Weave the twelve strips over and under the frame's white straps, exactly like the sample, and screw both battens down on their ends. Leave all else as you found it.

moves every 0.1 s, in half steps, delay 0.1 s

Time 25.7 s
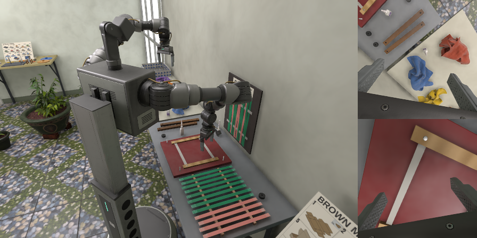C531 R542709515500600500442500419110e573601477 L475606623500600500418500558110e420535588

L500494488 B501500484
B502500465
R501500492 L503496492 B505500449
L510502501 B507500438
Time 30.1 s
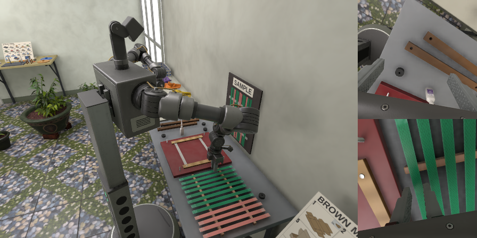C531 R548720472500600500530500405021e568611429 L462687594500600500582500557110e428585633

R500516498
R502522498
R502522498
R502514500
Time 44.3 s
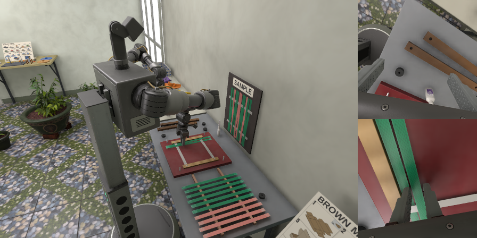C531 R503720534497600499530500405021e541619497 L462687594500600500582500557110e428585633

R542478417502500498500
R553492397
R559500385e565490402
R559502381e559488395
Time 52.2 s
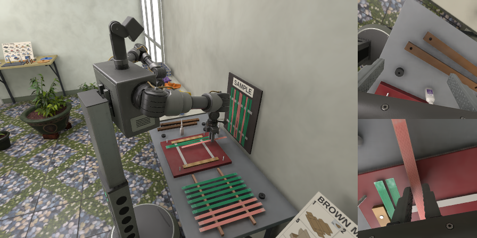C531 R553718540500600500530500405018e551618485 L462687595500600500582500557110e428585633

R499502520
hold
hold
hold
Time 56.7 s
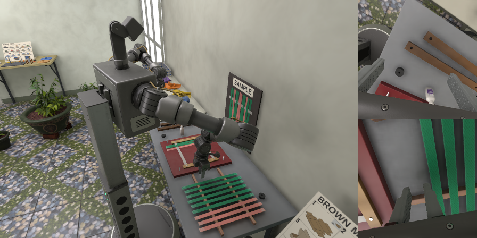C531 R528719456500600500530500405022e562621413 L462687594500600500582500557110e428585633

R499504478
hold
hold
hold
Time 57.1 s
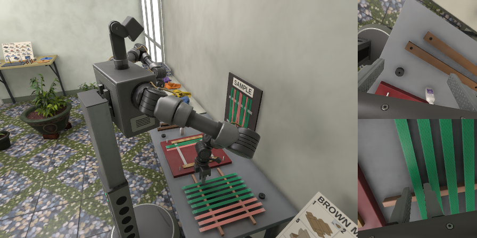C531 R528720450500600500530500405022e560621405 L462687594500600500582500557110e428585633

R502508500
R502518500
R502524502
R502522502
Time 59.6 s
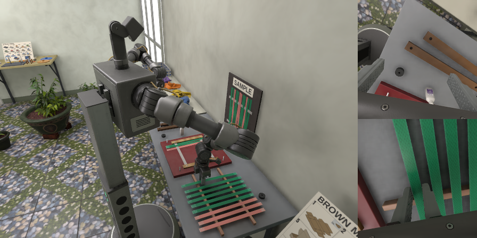C531 R528722451500600500530500405018e560623406 L462687594500600500582500557110e428585633

R459458561e525500605
R446462581e521508647
R436470594e513508676
R429480601e496498697
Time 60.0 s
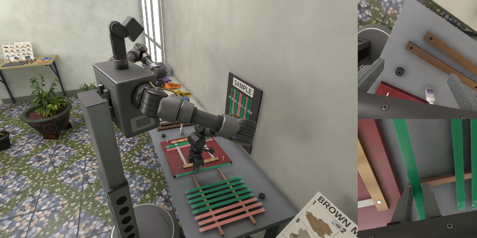C531 R519714464500600500530500405018e565622425 L462687594500600500582500557110e428585633

R427490603e476496697
R427500603e457492684
R427510601e442496661
R429516601e434502636
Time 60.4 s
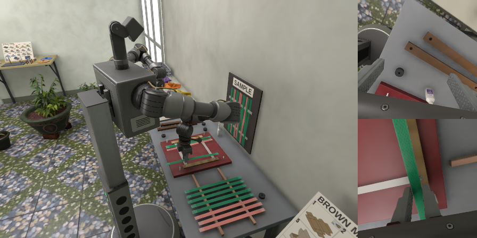C531 R504713486500600500530499405018e560622465 L462687595500600500582500557110e428585633

R429518601e430512611
R429518601e428518593
R434516594e432516577
R444514579e441514560
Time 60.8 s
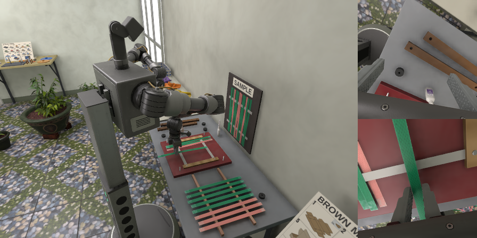C531 R489717509500600499530499405018e542624494 L462687594500600500582500557110e428585633

R460510555e458510540
R475506533e477504523
R490504515
hold
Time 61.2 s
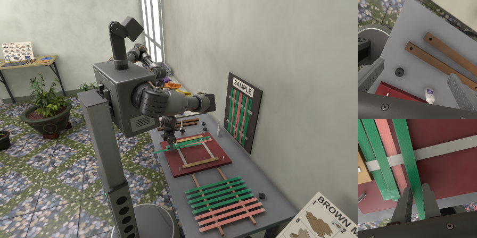C531 R483718517500600500530500405018e536626500 L462687595500600500582500557110e428585633

R500500500
hold
R500500500500500502500
R502508500499500504500
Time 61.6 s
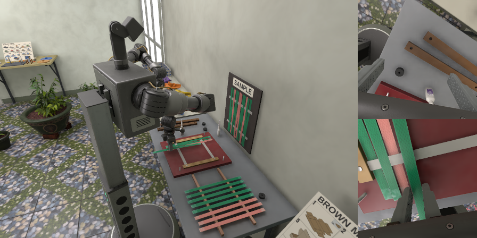C531 R483718517500600500530500405018e535626500 L462687594500600500582500557110e428585633

R506516501499500508500
R520516505499500508500
R535510511499500506500
R548504519
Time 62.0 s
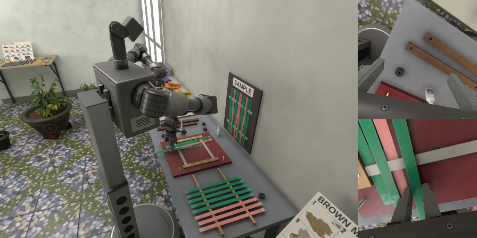C531 R485721518496600499530500405018e538627497 L462687594500600500582500557110e428585633

R555502522
R557500524
R555500522
R551500522
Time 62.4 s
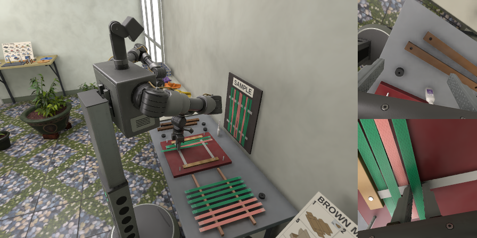C531 R496721523495600499530500405018e543625492 L462687594500600500582500557110e428585633

R544504518500502498500
R532506515
R521506509501500496500
R512504504
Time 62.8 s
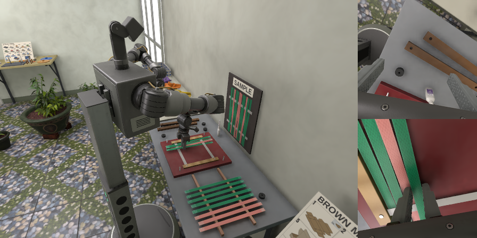C531 R505722526496600499530500404018e546623490 L462687594500600500582500557110e428585633

R504500501500500498510
R500500498500500500503
hold
hold
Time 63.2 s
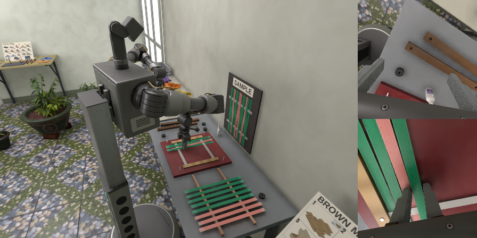C531 R505723526497600499530500405021e546623490 L462687594500600500582500557110e428585633

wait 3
R503488496
R507476491
R520470473e527470480
R533472450
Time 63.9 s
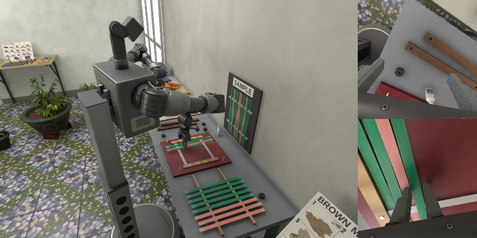C531 R506720525497600499530500405021e547622490 L462687594500600500582500557110e428585633

R552480423
R564492404500500498500
R572502393
R574504389
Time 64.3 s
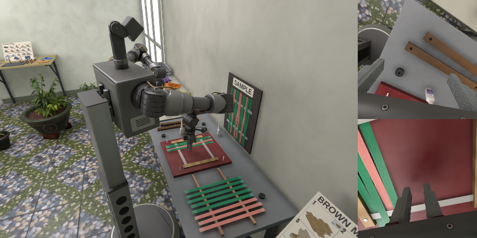C531 R515716511497600499530500405021e557617477 L462687595500600500582500557110e428585633

R574506391e546484375
R574506389500500498500e537480372
R574506389e527480367
R572504389e516482361
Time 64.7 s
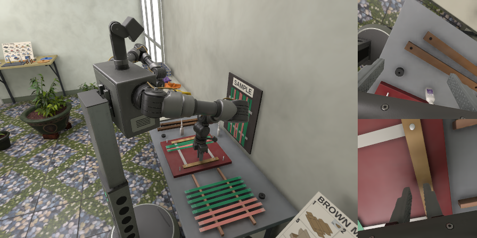C531 R531717489498600500530500405021e566614451 L462687594500600500582500557110e428585633

R574506389500502498500e505480363
R574506391e494486362
R569508397e483494366
R560510408
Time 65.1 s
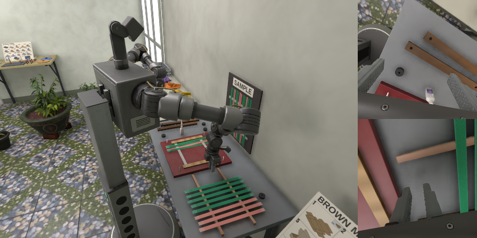C531 R546719466499600500529500404021e567610422 L462687594500600500582500557110e428585633

R546508434500500498500
R528508460
R512504484
hold
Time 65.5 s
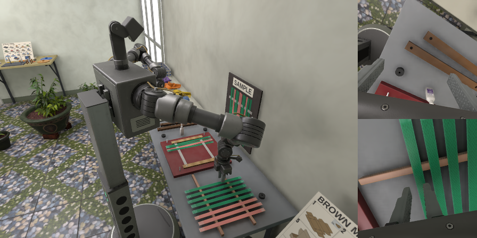C531 R555720451500600500529500404021e564610405 L462687594500600500582500557110e428585633

R500500500
hold
hold
R500508500
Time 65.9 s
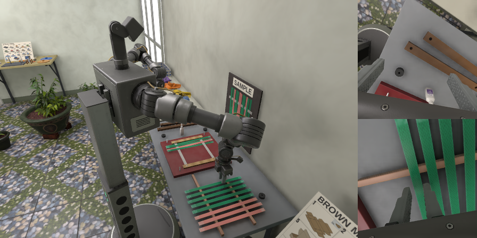C531 R556721450500600500529500404021e563610405 L462687594500600500582500557110e428585633

R502516500
R502520500
R502520502
hold
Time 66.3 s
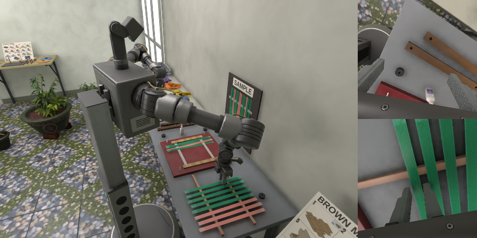C531 R556723450500600500529500404021e563611405 L462687594500600500582500557110e428585633

R500504500
hold
R500500498500500500497
R500500500500500500496
hold
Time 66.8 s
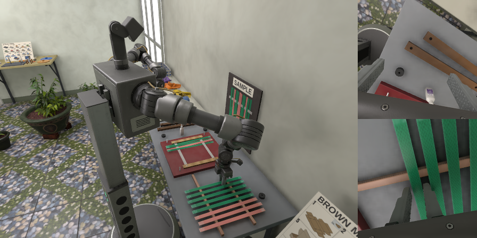C531 R556725450500600500529500404021e563612406 L462687594500600500582500557110e428585633

hold
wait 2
R500488500
R499476506
R499466524
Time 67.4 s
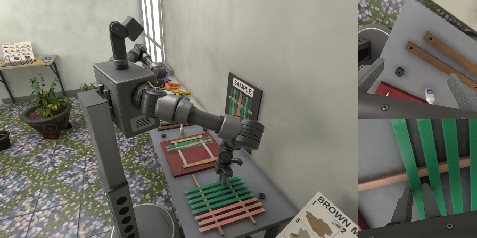C531 R556723451500600500529500404018e563611406 L462687594500600500582500557110e428585633

R497464548
R499464579e521486568
R497468603500498500500e523488596
R499470621e520490614
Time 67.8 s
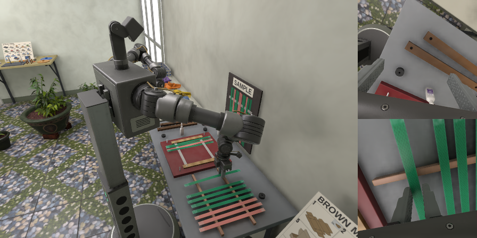C531 R556717459500600500529500404018e566609412 L462687594500600500582500557110e428585633

R498472627e513492619
R496482629
R496494627
R496506627
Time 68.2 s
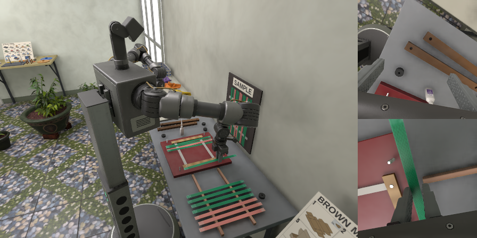C531 R556712485500600500530500405018e569607436 L462687595500600500582500557110e428585633

R498512629
R497518631
R496520627
R496520615
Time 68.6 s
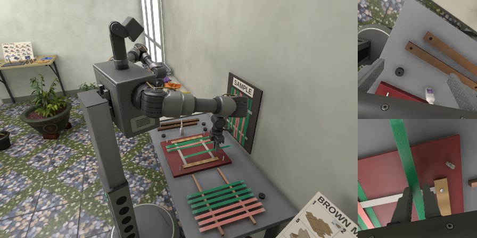C531 R556714512500600500530500405018e564611461 L462687594500600500582500557110e428585633

R498516601e452510598
R500512571e461506573
R500506544e473506545
R501504518
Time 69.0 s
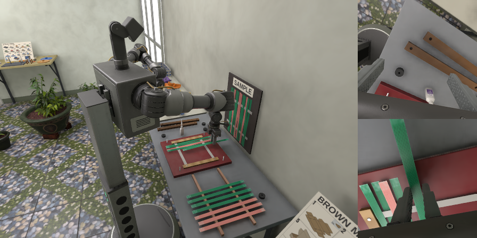C531 R555718533500600500530500405018e555614482 L462687595500600500582500557110e428585633

hold
hold
hold
R496508497501500496500
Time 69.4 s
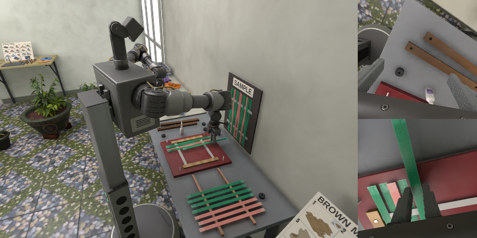C531 R555718535500600500530500405018e553615484 L462687594500600500582500557110e428585633

R492516497501500492500
R479516495501500492500
R465510491503500494500
R451506487
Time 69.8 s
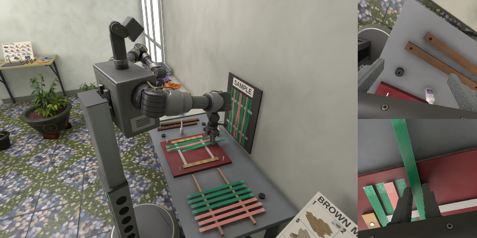C531 R552721534504600501530500405018e553617483 L462687594500600500582500557110e428585633

R441502486
R437500485
R437500485
R445502488
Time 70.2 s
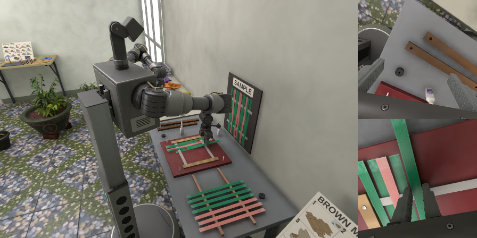C531 R542721532505600502530500405018e553618482 L462687594500600500582500557110e428585633

R453502489500500502500
R465506491497500504500
R477506495
R488504498
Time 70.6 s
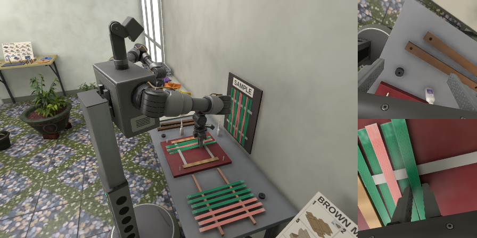C531 R532722530504600501530500405018e552620482 L462687594500600500582500557110e428585633

R496502499500500502503
hold
R500500498
hold
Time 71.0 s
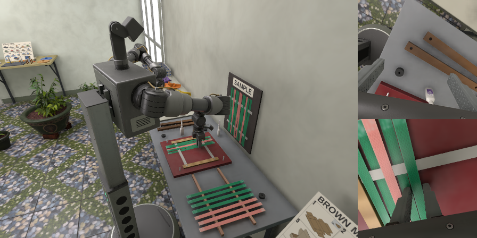C531 R531723529503600501530500405021e552621483 L462687594500600500582500557110e428585633

hold
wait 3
R501488496
R502476486
R505470462
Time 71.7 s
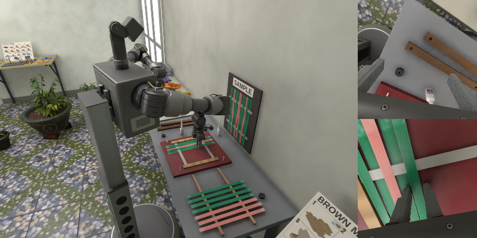C531 R531722529503600501530500405021e552621482 L462687594500600500582500557110e428585633

R508470432
R514480401e543480423
R518492377
R517502365500500502500
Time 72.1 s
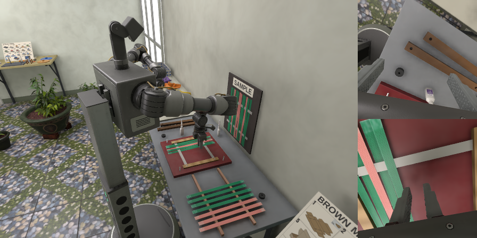C531 R532716517503600501530500405021e559617472 L462687595500600500582500557110e428585633

R518504363
R518504363
R518504363e517492367
R516504361498500502500e508488362
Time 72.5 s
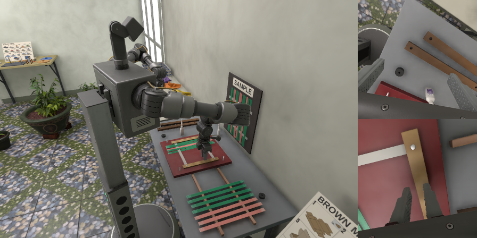C531 R536717489503600501530500405021e566616446 L462687594500600500582500557110e428585633

R518504361e499484352
R518504361
R518504361
R518502363500500502500
